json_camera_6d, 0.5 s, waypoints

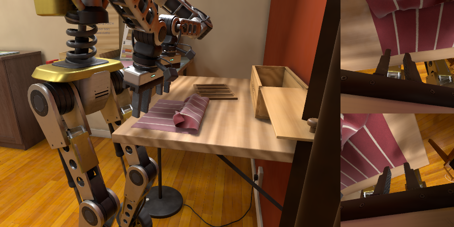R -80 -9 666, -16 87 47, -50 34 -80, 28. L -24 -80 848, -9 92 37, -60 25 -76, 28. Base. Camera 271, -1 -94 -35
{"right": {"position": [-0.080, -0.009, 0.666], "rotation": [0.853, 0.363, -0.376, -0.497, 0.340, -0.798], "gripper": 0.028}, "left": {"position": [-0.024, -0.080, 0.848], "rotation": [0.798, 0.290, -0.529, -0.597, 0.251, -0.762], "gripper": 0.028}, "base": [0.000, 0.000, 0.000]}

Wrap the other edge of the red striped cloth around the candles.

{"right": {"position": [-0.091, -0.006, 0.673], "rotation": [0.940, 0.317, -0.128, -0.239, 0.343, -0.909], "gripper": 0.028}, "left": {"position": [-0.044, -0.071, 0.848], "rotation": [0.938, 0.320, -0.134, -0.245, 0.338, -0.909], "gripper": 0.028}, "base": [0.000, 0.000, 0.000]}
